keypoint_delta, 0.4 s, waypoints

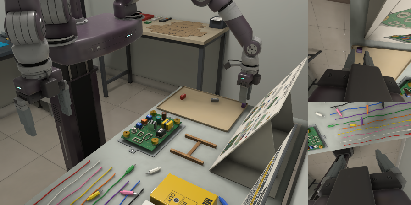R -264 362 560, 0 100 1, -57 1 -82, 94. L 366 559 1002, 0 100 0, -63 0 -78, 28. Base. Camera 606, -1 50 87, 100 2 0

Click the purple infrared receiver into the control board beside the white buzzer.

R500500500 L501522500501500500501500500 B500500500
